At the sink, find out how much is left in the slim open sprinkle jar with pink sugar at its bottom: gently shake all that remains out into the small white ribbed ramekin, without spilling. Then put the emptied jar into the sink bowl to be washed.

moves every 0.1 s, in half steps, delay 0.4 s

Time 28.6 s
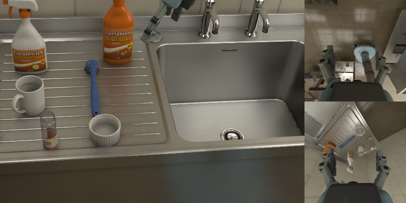C541 R513665505474595515451500413104e600612530 L487712309500600500486500599104e561682319

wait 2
R492504502498498502500
R481510506497496507500
R467518509499494513500
R456524514498494517500
R446532516496492521500 L502498500
R438538518497490523500
R430546519498490527500e484590501
R426554518500490529500
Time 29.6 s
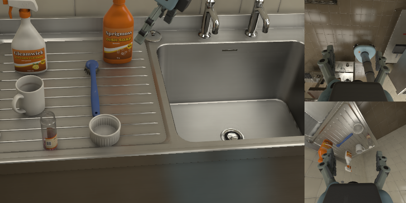C541 R508668506468594513454496411104e599617531 L487712309500600500486500599104e561682320

R423564515502490530500
R425570514504492530500
R430578509506492529500
R437584501508494527500
R443588492511494524500
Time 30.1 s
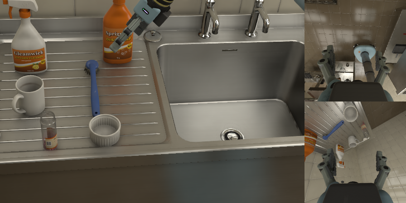C541 R491680511447585507464485408104e596640533 L487712309500600500486500599104e561683319

R451592482513494522500
R460592474514494517500
R468588466514496515500
R473582459515496513500
R480574453515494511500
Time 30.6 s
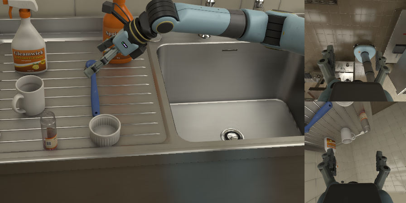C541 R474703512430571507475485404104e592673524 L487712309500600500486500599104e561683319

R484564452512494508500
R488552455511494506500
R492540461509496504500
R496528472507498503500
R499516484
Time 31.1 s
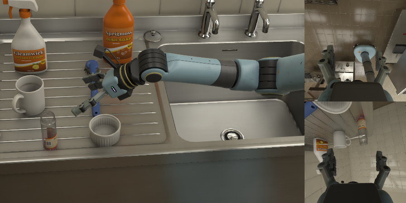C541 R467725502422561511482494402104e590697505 L487712309500600500486500599104e561683319

R501506494
hold
hold
hold
hold
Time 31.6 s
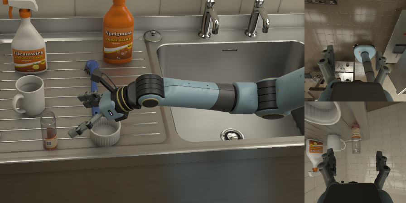C541 R465734494420559513485500401104e590706494 L487712309500600500486500599104e561683319

R502498500
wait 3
R491516496502508508464
R480534494505516515500
R468546493506522519500
R460546496507524521500
R454546504507526523500
R451542511507526523500
R452534513506520519500e439480444
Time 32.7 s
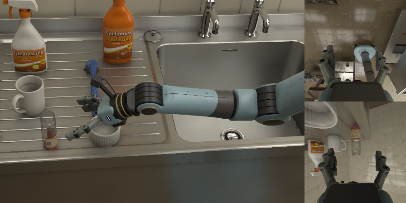C541 R463738493417553520478501403092e588710485 L487712309500600500486500599104e561683319

R454526514503514514500
R464518512
R473514510500502502500
R485506507
hold
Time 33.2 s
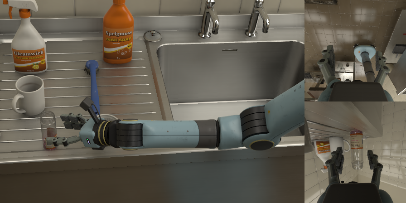C541 R450749495415536539459501409068e574708469 L487712309500600500486500599104e561682320

hold
R502498500500500500469
hold
hold
hold
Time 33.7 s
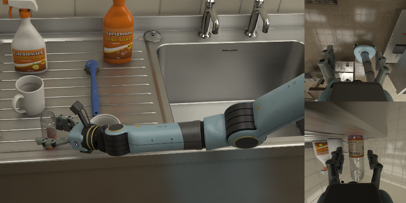C541 R445752497415534540457500410068e568705468 L487712309500600500486500599104e562682319

hold
R500498500500500500494
hold
hold
hold
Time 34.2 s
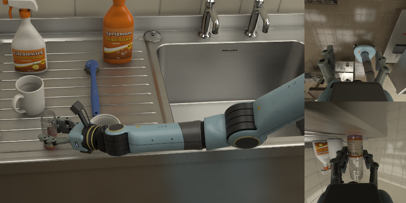C541 R445751497415534540457500410040e569705468 L487712309500600500486500599104e561682319

hold
R502474500
R506448499497502503500
R512434497485506507500
R517436494474510514500
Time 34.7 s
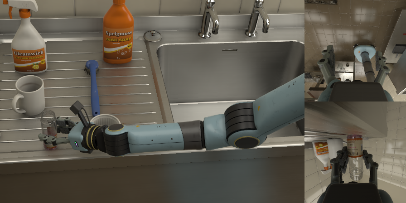C541 R445751497415534540457500410040e568705468 L487712309500600500486500599104e561682319

R521446491467510517500
R525458491467512519500
R528470490467512519500
R534480486467512517500
R538490486467512517500
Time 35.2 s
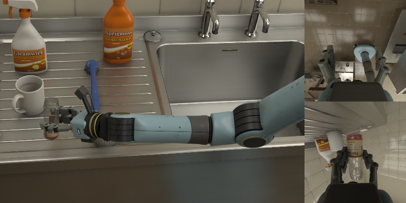C541 R448737496415534540452482414040e576709472 L487712309500600500486500599104e561682319

R540500485467512517500
R541510483467510517500
R543518482467510517500
R544526484467512517500
R540528485468510515500
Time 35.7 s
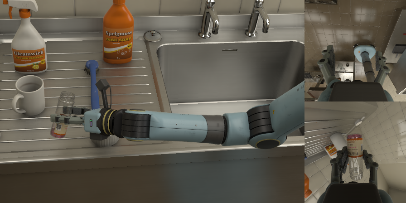C541 R457733493414532540449450430040e585713474 L487712309500600500486500599104e561682319

R527518490482506510500
R509506496493502504500
hold
hold
hold
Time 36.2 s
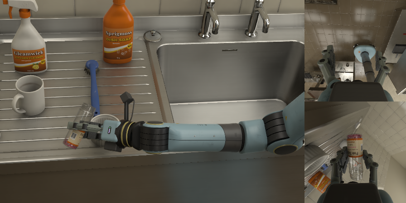C541 R467738489413531539452428450040e594716474 L487712309500600500486500599104e561682319

hold
hold
hold
hold
R500504502487506507500
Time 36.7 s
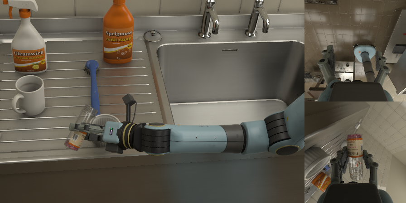C541 R467739489413531539452427451040e595716474 L487712309500600500486500599104e561682319

R499508504475510516500
R499508504467512519500
R499506506465510520500
R500504508467510517500
R502504508467510517500
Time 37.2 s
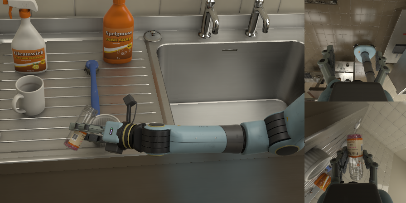C541 R467739489413530540454421460040e595716473 L487712309500600500486500599104e562682319

R502500508467510519500
R502500510468510521500
R503498512468510521500
R503498512467510519500
R503496512467510519500
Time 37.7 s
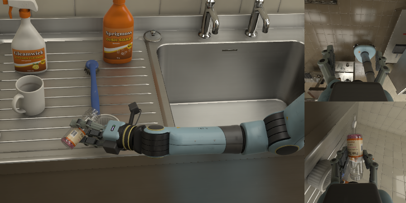C541 R467741491412527539467406491040e595716474 L487712309500600500486500599104e562682319

R505494511468510521500
R505492513466508522500
R505490513466508522500
R505488513468508521500
R507488513468506521500
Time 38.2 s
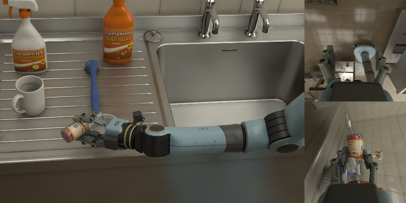C541 R467740494411522541486403521040e596716475 L487712309500600500486500599104e561682319

R507488515470506521500
R507486515471506519500
R507484513471504519500
R508484510473504518500
R509484512475504518500
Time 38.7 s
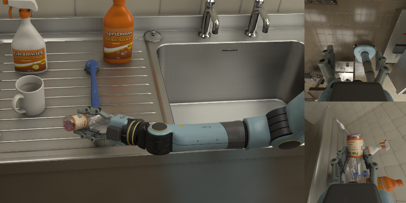C541 R469738498410517541506413549040e598715479 L487712309500600500486500599104e561682319

R509484512477504517500
R509484512477504517500
R509486512477504517500
R511486514477502517500
R511488514475502518500
